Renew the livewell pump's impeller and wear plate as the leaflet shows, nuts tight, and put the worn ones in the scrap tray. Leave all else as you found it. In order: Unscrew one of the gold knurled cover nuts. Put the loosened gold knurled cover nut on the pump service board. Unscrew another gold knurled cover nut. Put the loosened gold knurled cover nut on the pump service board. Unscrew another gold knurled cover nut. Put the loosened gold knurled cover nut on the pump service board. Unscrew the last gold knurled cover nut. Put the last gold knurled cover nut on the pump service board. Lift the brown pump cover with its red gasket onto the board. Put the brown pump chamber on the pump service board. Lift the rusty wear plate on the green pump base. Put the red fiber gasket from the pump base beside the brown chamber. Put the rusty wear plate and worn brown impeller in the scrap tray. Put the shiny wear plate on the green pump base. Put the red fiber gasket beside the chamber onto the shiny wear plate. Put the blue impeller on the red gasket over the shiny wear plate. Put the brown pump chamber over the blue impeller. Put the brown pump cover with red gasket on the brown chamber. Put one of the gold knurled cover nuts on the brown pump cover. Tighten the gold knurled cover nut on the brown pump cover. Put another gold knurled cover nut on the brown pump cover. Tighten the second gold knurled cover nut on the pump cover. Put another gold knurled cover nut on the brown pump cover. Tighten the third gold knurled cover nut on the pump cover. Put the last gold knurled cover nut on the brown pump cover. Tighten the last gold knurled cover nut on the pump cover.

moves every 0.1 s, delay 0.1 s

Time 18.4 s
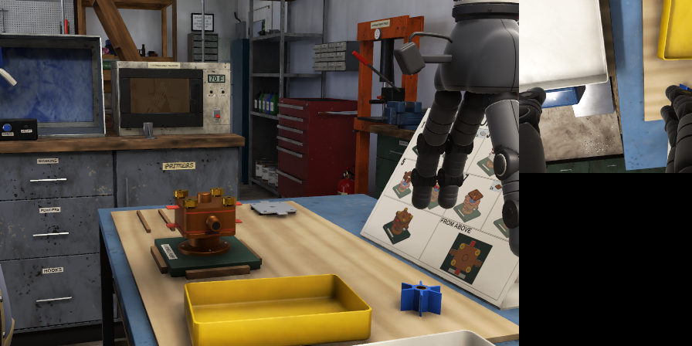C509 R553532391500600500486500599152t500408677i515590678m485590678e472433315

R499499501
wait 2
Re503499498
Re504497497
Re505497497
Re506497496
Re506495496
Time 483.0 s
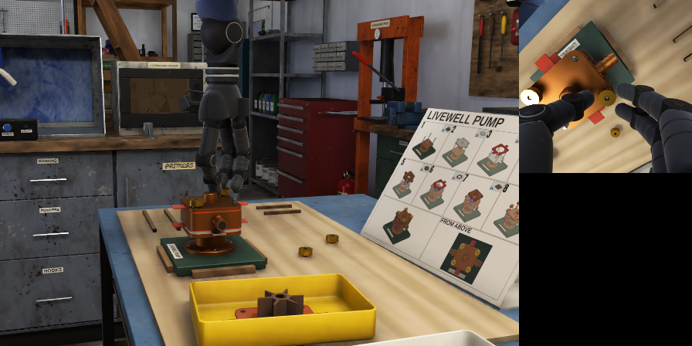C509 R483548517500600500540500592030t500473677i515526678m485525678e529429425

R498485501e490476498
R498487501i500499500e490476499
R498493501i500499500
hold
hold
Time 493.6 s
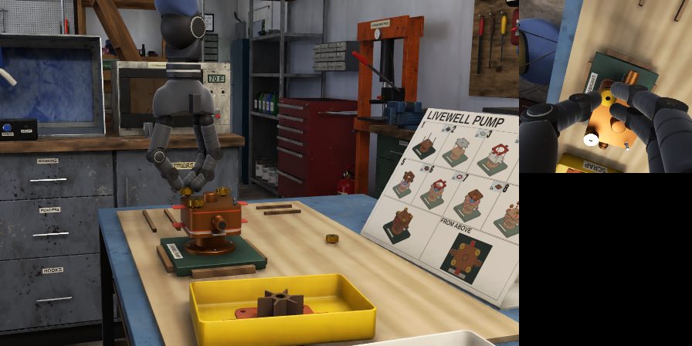C509 R466548512499600500582501557009t500484676i515515677m485516677e500388436

R499503501t500502500i500499500m500498500
R499503501500503499500t500503499i500498499
R499503501500520499500
R499503501500538500500e510511500
R499503501500546500500i500499500m500497499
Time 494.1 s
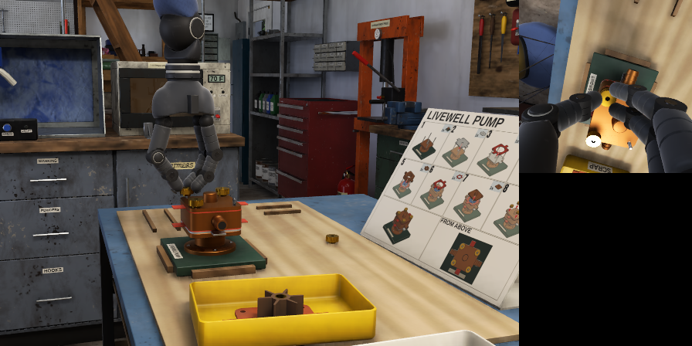C509 R466548512500600500592500539008t500484676i515514677m485516678e501390436

R499503501500548500500e511513499
R499503501500547500500
R500503501500548500500e512513498
R500503500500548500500
R500503500500549500500e511514498
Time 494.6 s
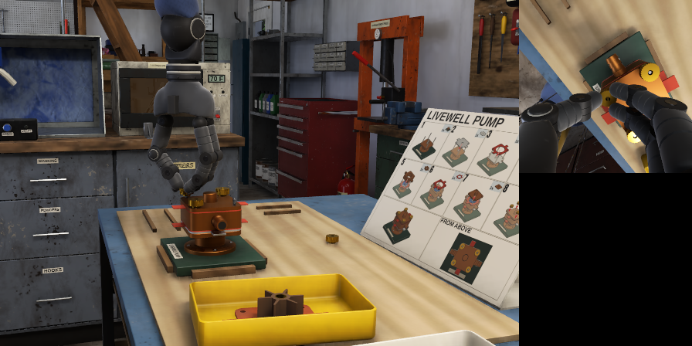C509 R467548513500600500588500453008t500484676i515514677m485516677e507396434

R500503500500550500500
R500503500500549500500e511514499
R499503499500548500500
R499503499500548500500e509513499
R499503499499548500500
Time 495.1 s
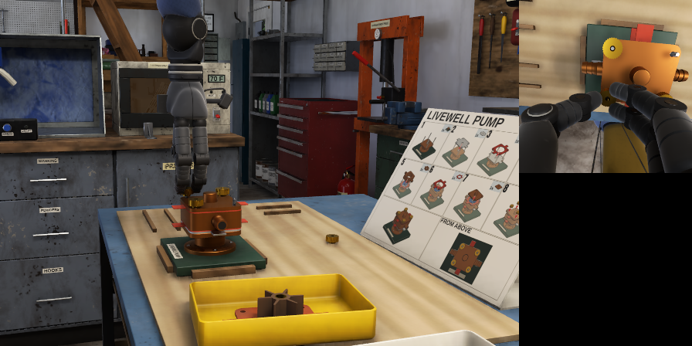C509 R467548513499600501517501401008t500484676i515514677m485515677e511401432

R499503499499547500500
R499503499500547500500e509514499
R499503498500548500500
R498503498499548500500e508513500
R498503498499548500500
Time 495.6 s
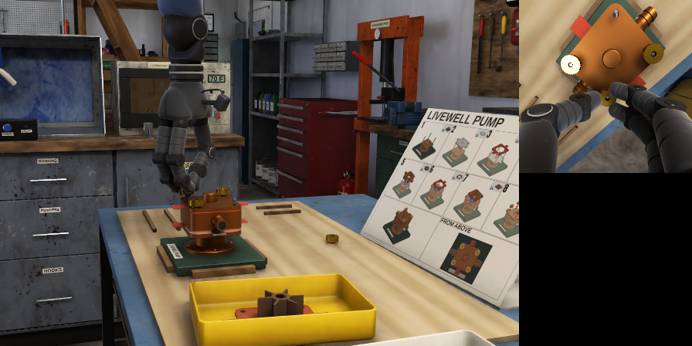C509 R468548513500600501434500425008t500484676i515514677m485515677e515406431

R498503498500548500500e508513499
R498503498500548500500
R498503499500548500500e508514499
R498503499500548501500
R497503499499547501500e508513499
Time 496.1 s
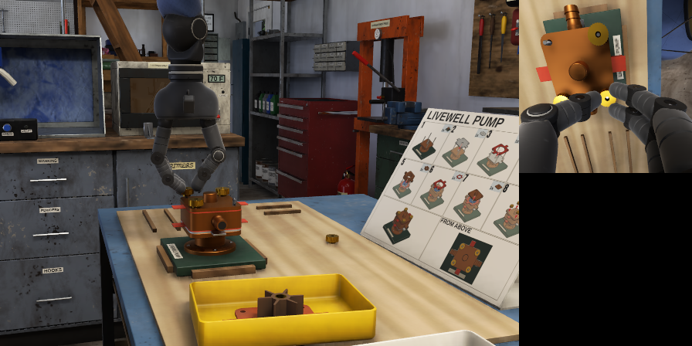C509 R468548513500600501400500505009t500484676i515514677m485515677e519412430

R497503499499547500500
R497503499500548500500e506512500
R497503499500548500500
R497503499500547500500
R497503500500548500500e507513499
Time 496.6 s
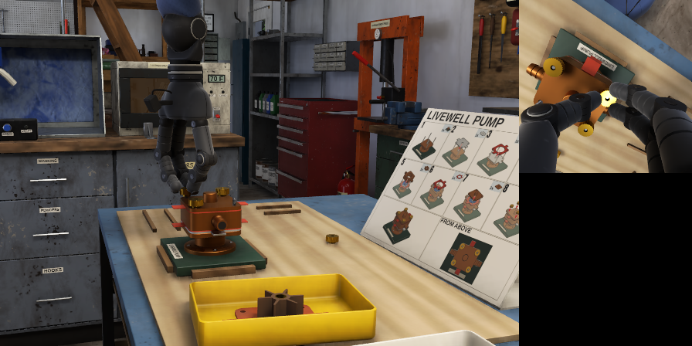C509 R467548512500600500441500581009t500484676i515514677m485515677e522417430

R497503500500548501500
R497503500500548501500e507513498
R497503500500547500500
R497503501500546500500e505511501
R498503501500530500500
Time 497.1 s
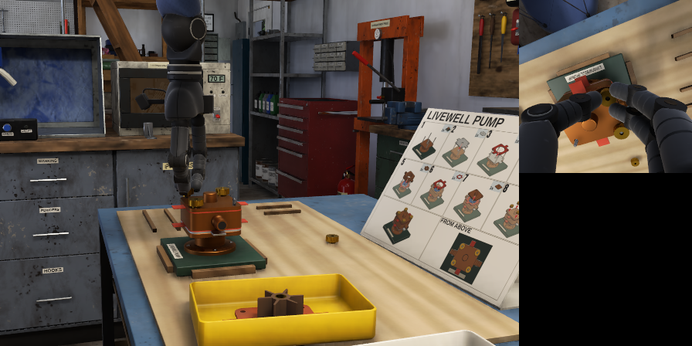C509 R467548512500600500525500597009t500484675i515514677m485516677e524421429

R498503500500512500500
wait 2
Rm500498500
Rt500501500i500499500m500499500
Rt500499500i500501500m500501500
R499503500500496500500t500498500i500502500m500502500
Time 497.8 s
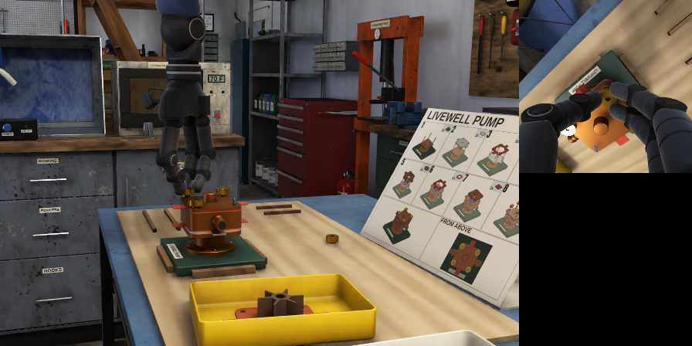C509 R467548512500600500543500590009t500484675i515515677m485516677e524422429

R499503500500480500500t500496500i500504500m500503500
R499503500499462500500t500495500i500505500m500505500e498497501
R499501500499453499500t500493501i500508501m500507501
R499499500500452500500t500493501i500508501m500508501e496493500
R499499500500452500500t500496501i500505501m500504501
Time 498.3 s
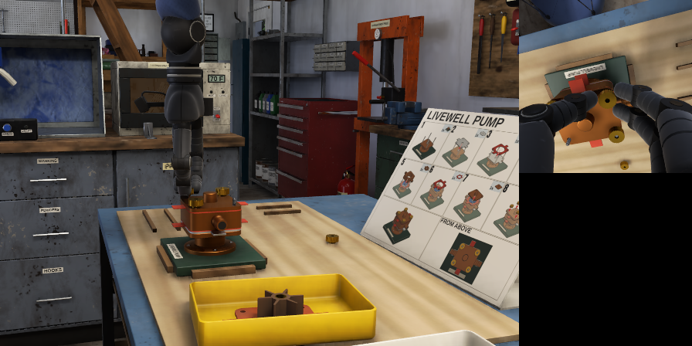C509 R467549512500600500478500598025t500476676i515523678m485524678e523419430

R500499500500453500500i500501500m500501500e497492499
R500499501500452500500
R500499501500453500500e496492499
R499500501500453500500
R499499501500452499500
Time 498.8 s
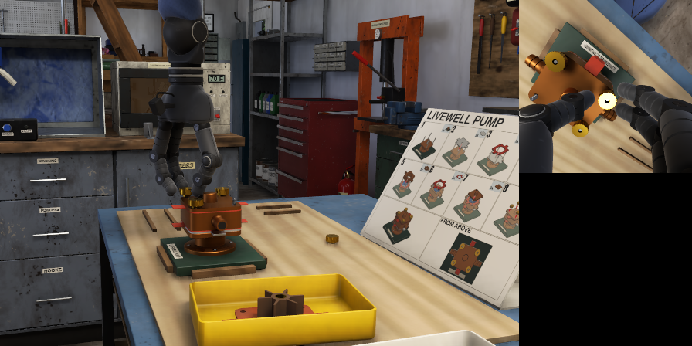C509 R467550512499600500410499543028t500474677i515525678m485525678e520414430

R499499501500452499500e495492502
R499499501499452500500
R499499502499452500500e494491502
R499499502500453500500
R498499501500453500500e495492501
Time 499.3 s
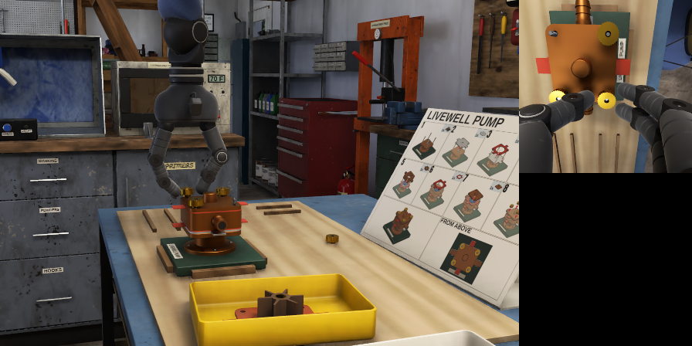C509 R468550513500600500410500456028t500474677i515525678m485525678e517409431

R498499501500452500500
R498499501500453500500e494491502
R498499501500453500500
R498499501500452500500e494491502
R498499501500452500500
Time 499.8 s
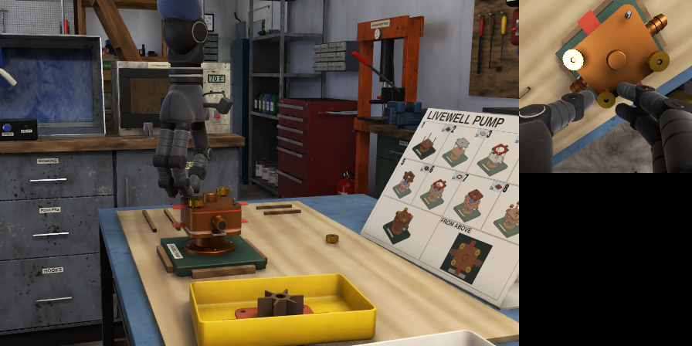C509 R467550513500600500480500402028t500474677i515525678m485525678e513404433

R498499500500453500500
R497499500500452500500e493491501
R498499501500453500500
R498499501500453500500e492491502
R498499500500452500500
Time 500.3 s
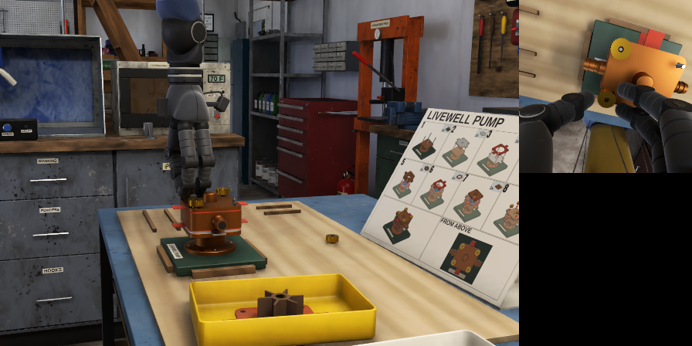C509 R467550513500600499564500423028t500474677i515524678m485525678e508398435

R498499500500452500500
R499499500500453500500e493491502
R498499500500452500500
R498499500500452500500
R498499499500452500500e492491502
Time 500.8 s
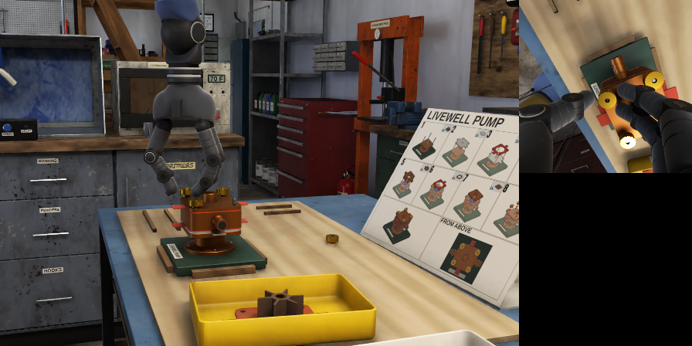C509 R466550513500600500600500504028t500474677i515524678m485525678e504393436

R499499499500453500500
R499499499500454500500
R499499500500469500500e494495501
R498498500500488500500
R498499500
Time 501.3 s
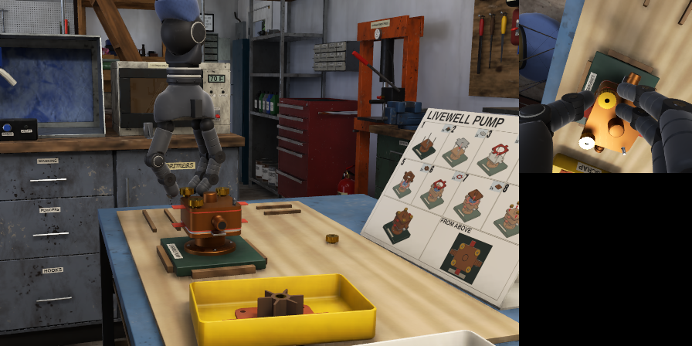C509 R466550512500600500578500563028t500474677i515524678m485525678e499389437

hold
hold
hold
Rt500505500i500495500m500495500
hold
Rt500505500m500495500
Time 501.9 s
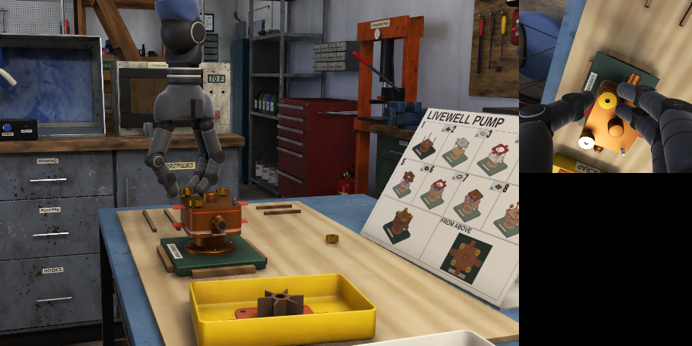C509 R466550512500600500578500563024t500476677i515522678m485523678e499389437

Rt500505500i500495500m500495500
Rt500505500i500495500m500495500
R499499501500503500500t500501499i500499499m500499499
R499499501500520500500t500504498i500498499m500497498
R498499501500538500500t500505497
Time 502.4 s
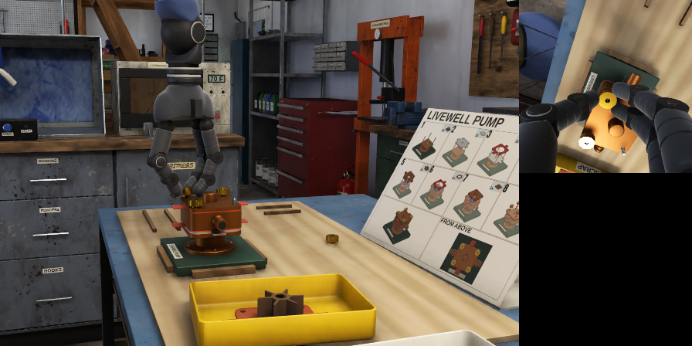C509 R467550512500600500581500558016t500480677i515518678m485519678e500390437

R498499502500546500500i500498499m500497499e510510498
R499499502500547499500t500505498i500497499m500496499
R499499501500547499500
R499499501500548500500t500506498i500497499m500496499e511511496
R500499501501548500500
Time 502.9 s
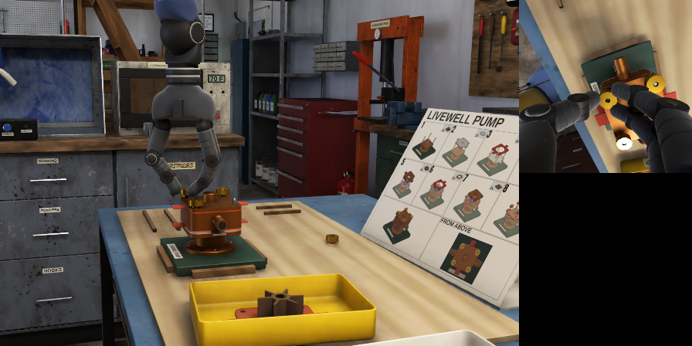C509 R466550513500600500597500476013t500482676i515517677m485517677e506395436

R500499501500548500500
R500499500500548500500e510511497
R500499500500548500500t500506498m500496499
R499499500500547499500t500507498m500497499
R500499500500548500500e508511497
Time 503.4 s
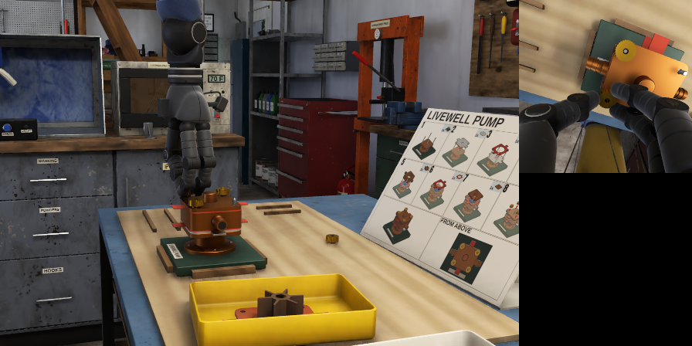C509 R467550513500600500540500408012t500481676i515516677m485516677e511401434

R500499500500548500500
R499499499500548500500
R499499499500547500500e508511497
R499499498500547500500
R498499499500547500500e507510498
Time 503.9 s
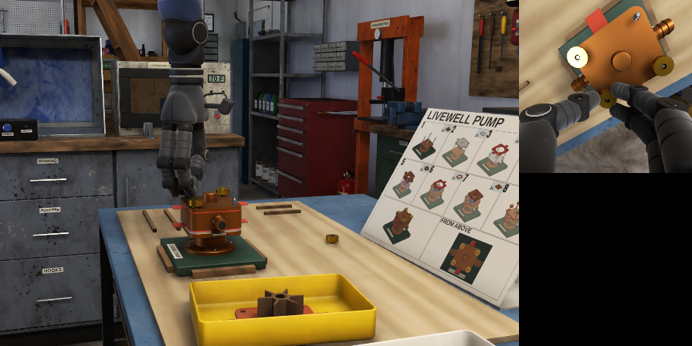C509 R468550513500600500453500412012t500482676i515516677m485517677e515406432

R498499499500548500500
R498499498499548500500
R498499498499548500500e506510498
R498499499500547500500
R497499499500547500500e507510497
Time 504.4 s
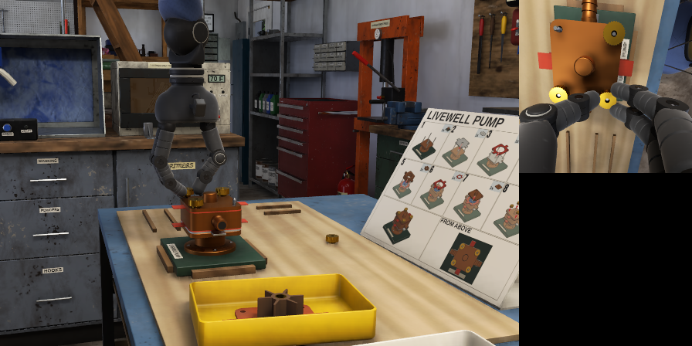C509 R468550513500600500402500483012t500482676i515516677m485517677e519412431

R497499498500547500500
R497499499500548500500e506510498
R496499499500548500500
R496499499500548500500
R496499500500547500500e506510499
